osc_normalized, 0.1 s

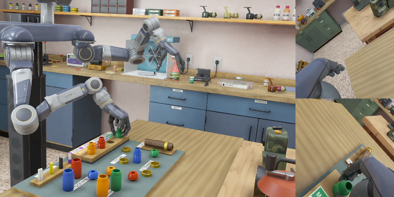R 473 -17 54, 0 1 -100, 91 42 1, 22, tips 15 27 124, 24 65 125, 7 64 125, -10 43 56, -22 42 51. L 559 276 316, -1 0 -100, -99 -17 1, 96, tips 15 12 123, 21 -106 124, 4 -106 125, -13 -107 122, -28 -104 102. Base. Camera 1200 -1142 511, -46 86 -22, 88 48 6

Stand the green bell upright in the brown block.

[0.000, 0.000, 0.000, 0.000, 0.000, 0.000, 0.81, -0.001, -0.088, 0.019, 0.007, 0.044, 0.013, 0.006, 0.044, 0.013, 0.000, 0.000, 0.000, 0.000, 0.000, 0.000, 0.000, 0.000, 0.000, 0.000, 0.000, 0.000, -1.00, 0.000, 0.000, 0.000, 0.000, 0.000, 0.000, 0.000, 0.000, 0.000, 0.000, 0.000, 0.000, 0.000, 0.000, 0.000, 0.000, 0.000, 0.000]
